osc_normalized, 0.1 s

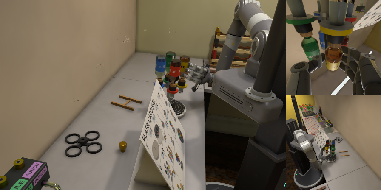R 410 118 252, -5 91 41, -100 -5 -1, 42, tips 0 -34 175, 30 29 178, 0 32 178, -30 30 178. Base. Camera -481 759 660, 80 -37 -47, -40 -91 3

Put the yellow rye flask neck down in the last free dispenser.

[0.000, -0.004, -0.005, 0.000, 0.000, 0.000, 0.61, 0.000, -0.234, 0.103, 0.000, 0.111, 0.038, 0.000, 0.139, 0.044, 0.000, 0.123, 0.042, 0.000, 0.000, 0.000]
